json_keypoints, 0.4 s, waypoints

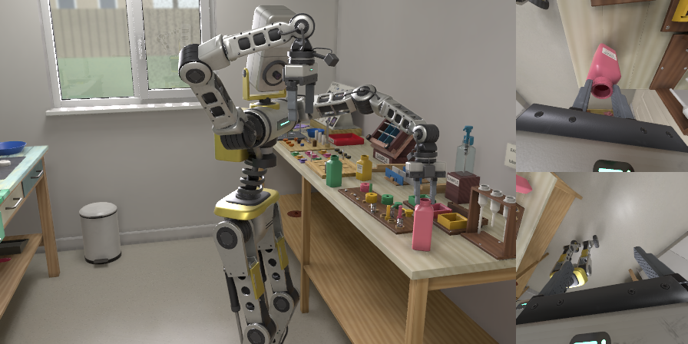R 302 -354 1331, 0 0 -100, 0 -100 0, 110. L 585 9 1012, 8 -18 -98, 92 39 1, 35. Base. Camera 721 -1505 1534, -41 87 -28, 91 42 -1
{"right": {"points": [301.9, -354.5, 1450.8, 302.0, -289.5, 1330.8, 301.8, -419.5, 1330.8]}, "left": {"points": [574.5, 30.7, 1129.8, 609.7, 19.5, 1012.4, 559.5, -2.1, 1012.1]}, "base": [0.0, 0.0, 0.000]}

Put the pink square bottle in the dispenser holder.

{"right": {"points": [301.7, -354.7, 1450.8, 301.7, -289.6, 1330.8, 301.6, -419.6, 1330.7]}, "left": {"points": [574.1, 33.6, 1185.3, 607.9, 23.4, 1067.8, 562.2, 1.4, 1067.5]}, "base": [-0.1, 0.1, 0.000]}
